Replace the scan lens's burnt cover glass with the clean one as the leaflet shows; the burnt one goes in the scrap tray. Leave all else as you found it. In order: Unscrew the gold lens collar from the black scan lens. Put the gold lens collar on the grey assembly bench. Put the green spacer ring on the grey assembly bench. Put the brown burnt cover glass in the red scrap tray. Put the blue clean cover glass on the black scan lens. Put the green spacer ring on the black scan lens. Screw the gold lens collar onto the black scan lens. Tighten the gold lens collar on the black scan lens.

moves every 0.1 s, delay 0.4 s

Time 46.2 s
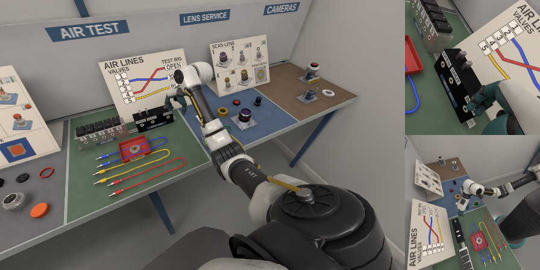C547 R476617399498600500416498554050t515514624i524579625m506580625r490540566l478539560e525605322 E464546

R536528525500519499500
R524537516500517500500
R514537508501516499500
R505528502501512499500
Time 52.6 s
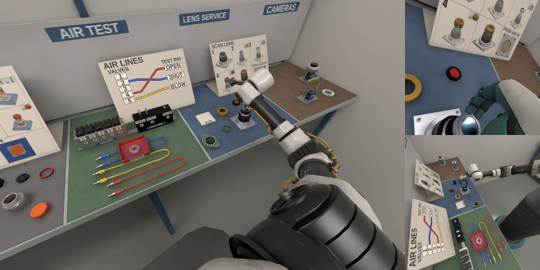C547 R555623412501600502524498597037t515520624i523572625m506573625r490543556l478542551e576596313 E464546

R500506499
R500504498
R499503498
hold
R499500499
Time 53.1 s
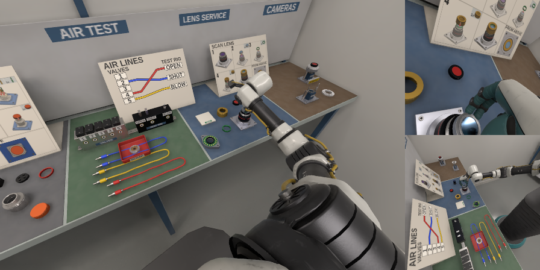C547 R555627412501600501524498597037t515520624i523572625m506573625r490543556l478542551e575598313 E464546

hold
hold
Rt500507499i500496499m500496499
Rt500499500i500499500m500499500
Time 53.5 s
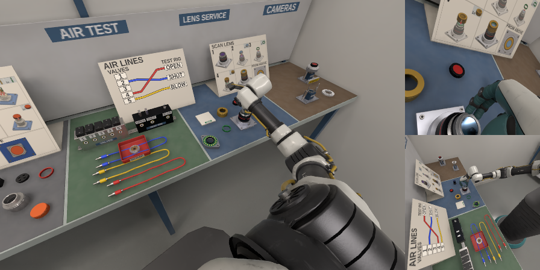C547 R555628412501600502524498597037t515520624i523573625m506573625r490543556l478542551e575598312 E464546

Rt500498500i500502500m500502500
Rt500496500i500505500m500505500
Rt500494500i500509500m500508500r500499502l500499501
Rt500493500r500497503l500500503
Rt500496500i500504500r500498506l500499504
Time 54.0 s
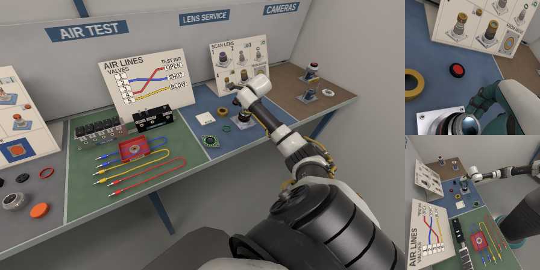C547 R555628412501600502524498597039t515519624i524573625m506573625r490543556l478542551e575598312 E464546

Rt500499500r500499504l501497504
R500495499l501498505
R500490499r500500502
R499482499r500500502
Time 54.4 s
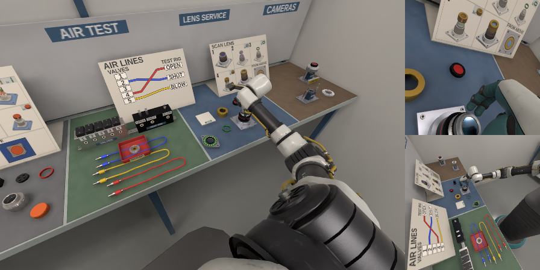C547 R555629412501600501524498597054t515512624i524581625m506581625r490541558l478541553e575598312 E464546

R499475498r500500502l500500502
R500476498r500500502
R500484499r500500502
Rr500500502
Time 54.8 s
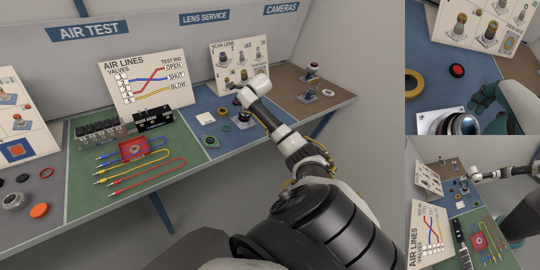C547 R555627412501600502524498597054t515512624i524581625m506581625r490541562l479539558e575597313 E464546

hold
hold
hold
Rt500497501i499504501m500495498
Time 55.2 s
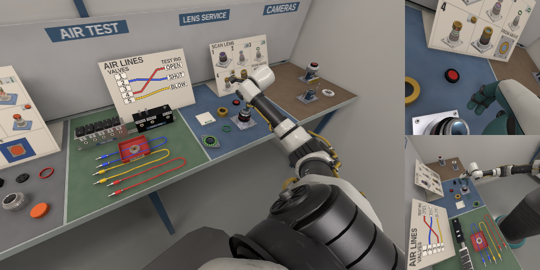C547 R555620412501600502524498597054t515512624i524581625m506581625r490541565l478539560e576595314 E464546

Rt500490501i497512501m499482489
Rt500482500i494519499m499469472
Rt501480498i494519497m500469458
Rt500485498i494513498m502481465
hold
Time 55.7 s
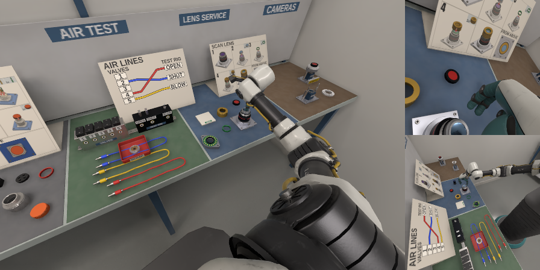C547 R555620412501600502524498597057t515509625i523586626m506575622r490541566l478539560e576595314 E464546

Rm500498493
Rm500500495
R499498498500499500500t500510501i500495501m500500496
R495498496500495500500t500511501i500488501
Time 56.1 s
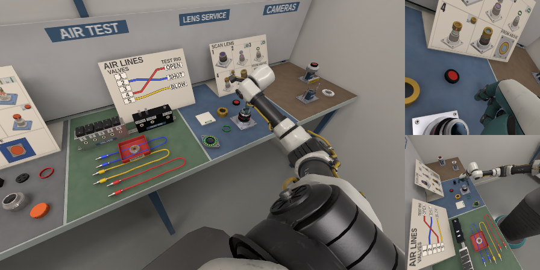C547 R555620412501600502524498597072t515488623i515606624m506544580r490541566l478539560e576595314 E464546

R491498493500489500500t500513501i500488501
R486498490500485500500t501510496i500491499
R484498488500483500500t500511490i500491489
R481498487500482500500t501512484i501489484
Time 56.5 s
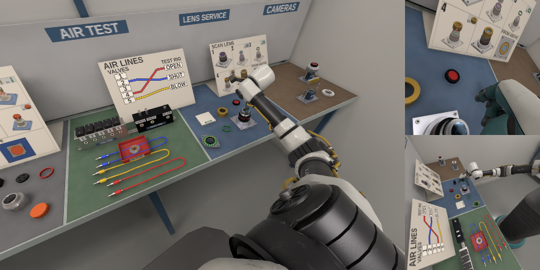C547 R554620412501600501522498598060t515496624i515599626m506544575r490541566l478539560e577594314 E464546

R479498486500481500500t501509494i500494496m500500499
R477498486500480501500t500506499i500495499m500500497r500500498l501500498
R477498486499480501500t499500498i499500498m500499500r500500501l501500500
R477499486499479500500t499502495i500496495m500500499r500500499l500500499
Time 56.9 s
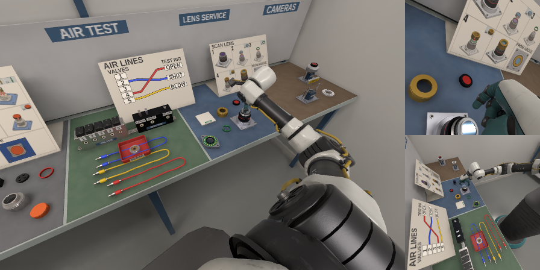C547 R549620408501600502501498600037t515511616i515582617m506544575r490541566l478539560e583590311 E464546

R477501486500479500500t500506495i501495496m500500498r500500498l500500498
R478506487500479500500t500508498i501493499m500500497l501500497
R481511487500479500500t500497502i500502500m500500502r500500501l500500501
R484516490500478500500t500498501i500501499m500500501r500500501l500500501
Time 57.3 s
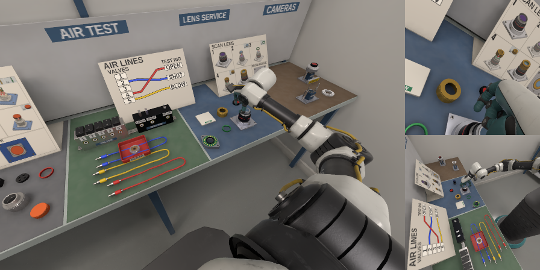C547 R540620403500600501475499597031t515515611i515579613m506543573r490540565l479539559e587585310 E464546

R488520493500479500500t500494501i499505500m500500503r500500503l500500502
R493522496499480501500t500501499i500499499m500500499r499500500l501500500
R496522497499480500500t501505499i501495499m500500497r500500497l501500498
R499520498500481500500t500507498i501493498r500500497
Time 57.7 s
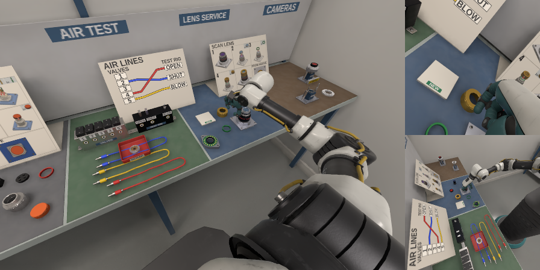C547 R533624399501600501449499586027t515517611i516577612m506543573r490540565l479539558e588585310 E464546

R499518499500482500500m500500497r500500497l501500497
R499514499500484500500t499493500i499506498m500500504r500500503l500500503
R499510499500485500500t500492499i499508499r500500502l500500503
R499505499500490500500
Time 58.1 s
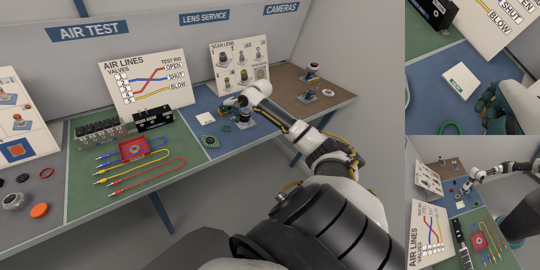C547 R531633398500600500428500569022t516521609i516573610m506543571r490540563l479539557e584591310 E464546

Rr500500501l500500501
Rt500499500
Rr500500501
hold
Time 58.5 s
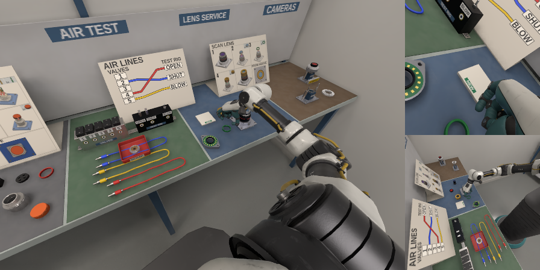C547 R531638398500600500416500555031t515515608i516578609m506543574r490540565l479539559e580594311 E464546

hold
hold
R500499499
R501499499
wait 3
R500509499
R500519499
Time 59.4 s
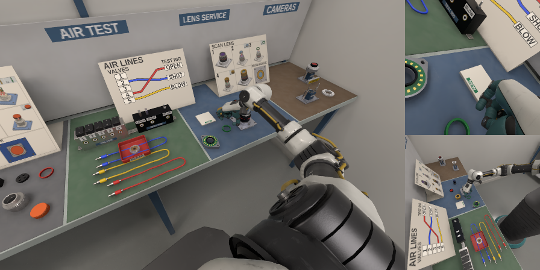C547 R532638398500600500416500554032t515514608i516579609m506543575r490540566l479539560e580594312 E464546

R500525498
R499522499
R499516499
R499510499
hold
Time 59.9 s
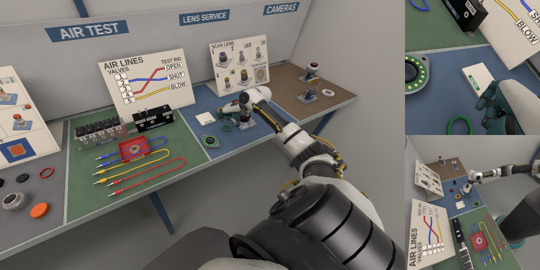C547 R532643398500600499416500554032t515514608i516579609m506543575r490540566l479539560e577597311 E464546

R500500499
hold
hold
hold
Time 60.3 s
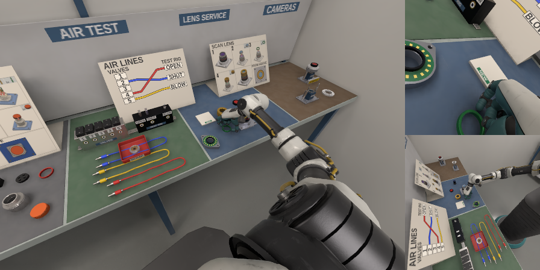C547 R532650398500600500416500554032t515514608i516579609m506543575r490540566l479539560e575600310 E464546

Rt501505498i501495499
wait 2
Rt500503500i500497500
Rt500502500i500497499m500500499
Rt500504499i501495498m500500497r500500497l500500498
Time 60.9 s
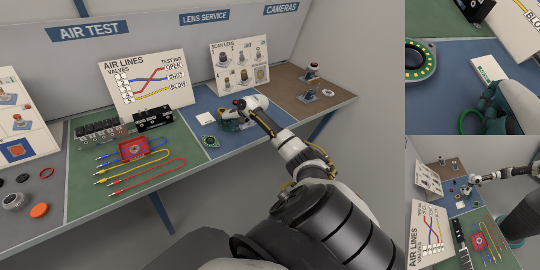C547 R532650398500600500416500554027t516518607i516576608m506543575r490540566l479539560e575600310 E464546

R500497498l501500497
R500495498t501505499i501495499m500500497r500500497
R499492499t500504499i500497499m500500497r500500497l501501497
R499488499500501500500i500496499m500500497r500500497
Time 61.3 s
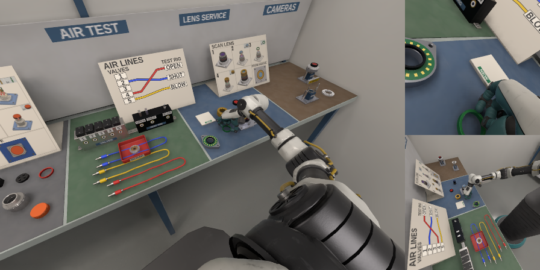C547 R532650398500600500416500554025t516519607i516574608m506543573r490540565l479539559e575600310 E464546

R499484499500504500500t500505499i500495499m500500497l500500498
R500481498500509500500m500500497r500500497l500500498
R500477499500513500500
R500473499500516500500m500500497r500501497l500501498
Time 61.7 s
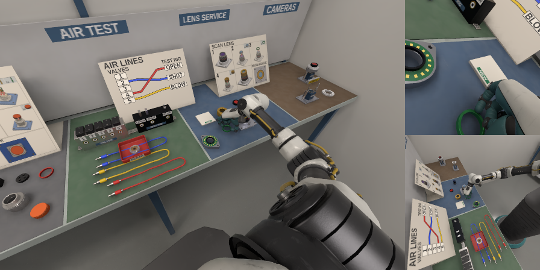C547 R532648398500600500416500554024t516520606i516574607m506544569r490540561l479540555e576599310 E464546

R499470499500518500500
R499469498500519500500m500500497l500501498
R500468499500519500500
R503468501500520500500m500501498r499501499l500501499
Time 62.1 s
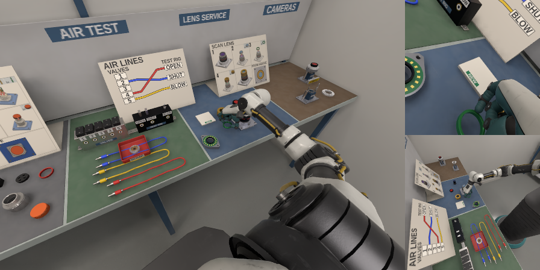C547 R532640398500600500425500566024t516520607i516574608m506544566r491540558l479540553e581595309 E464546

R508471504500520500500
R514477508500521500500
R520484512500521500500m500501500r500502499
R523491514500521500500
